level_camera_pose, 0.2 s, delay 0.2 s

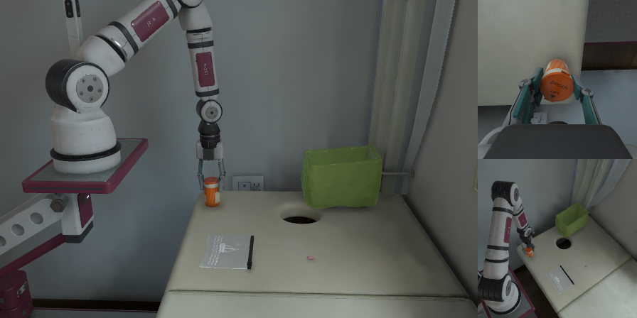R -96 564 1325, 0 100 0, -100 0 9, 49. Camera 634, 0 34 94, 100 1 0
R476641581500600500400500509049

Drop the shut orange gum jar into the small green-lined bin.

R478632581500600500400500509039
